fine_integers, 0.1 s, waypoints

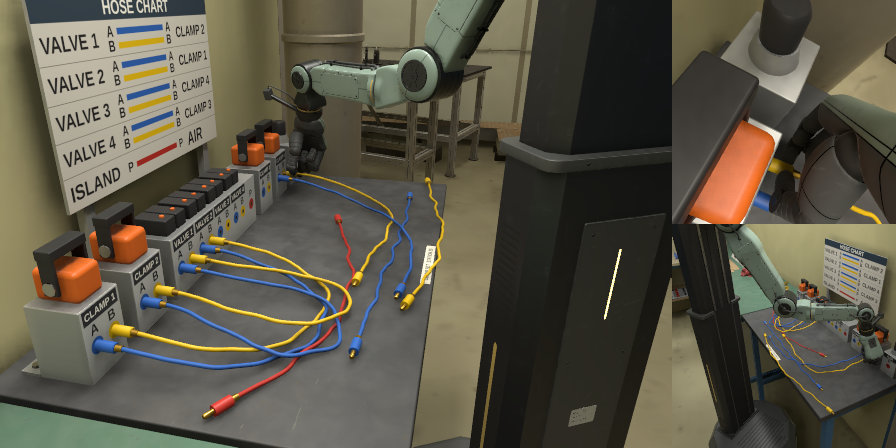R 586 287 42, -28 36 -89, 75 -50 -43, 0, tips 21 43 128, 25 68 131, 8 55 76, -14 52 67. Base. Camera -693 542 462, 89 -25 -39, -28 -96 0
58638,28716,4185,-23781,-12301,1159,0,2103,4266,12761,2486,6848,13064,792,5456,7580,-1358,5233,6686,0,0,0

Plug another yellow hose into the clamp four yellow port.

59437,30337,4410,-24820,-10150,1796,0,2675,6400,11593,2910,4662,11589,796,5453,7504,-1356,5230,6694,5,0,2
